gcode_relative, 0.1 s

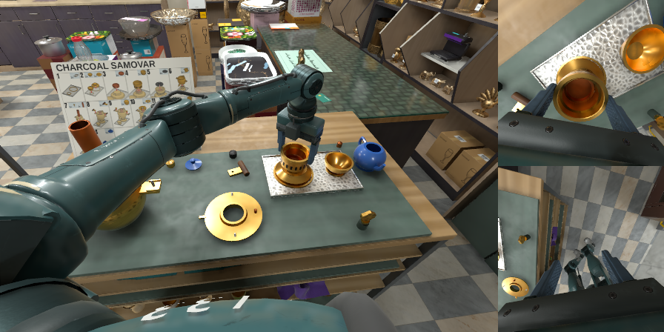R 336 -288 286, -1 0 -100, -57 -82 0, 72. L 609 104 97, 2 -4 -100, -26 -97 3, 84. Base. Head 23 44. Camera 105 32 520, 66 28 -70, 39 -92 0

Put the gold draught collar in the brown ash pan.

T2 G91 G1 X-0.1 Y-1.8 Z-0.2 A0.0 B0.0 C0.0 S75.1
